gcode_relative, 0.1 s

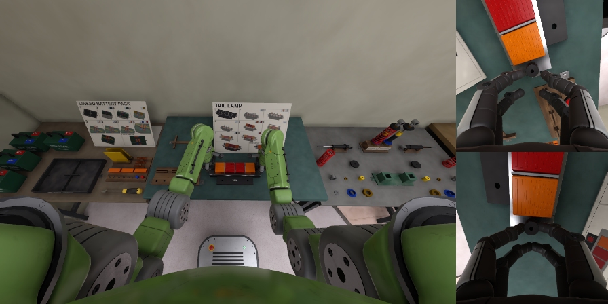R 506 -185 51, 0 0 -100, 100 9 0, 18, tips 17 -17 145, 18 16 145, -18 4 142, -18 -5 142. L 514 106 72, 0 1 -100, -94 35 0, 27, tips 18 21 147, 18 -21 147, -18 -21 146, -18 21 146. Base. Head 0 57. Camera 105 0 822, 54 0 -84, 0 -100 0

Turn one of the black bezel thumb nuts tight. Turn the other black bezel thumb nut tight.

T1 G91 G1 X-1.5 Y0.1 Z-0.2 A0.0 B0.0 C-3.2 S1.6
T1 M100 (middle) 0.0 0.6 1.6
T1 M100 (ring) 0.0 -0.1 1.3
T2 G91 G1 X0.0 Y0.0 Z0.0 A0.0 B0.0 C0.0 S26.7
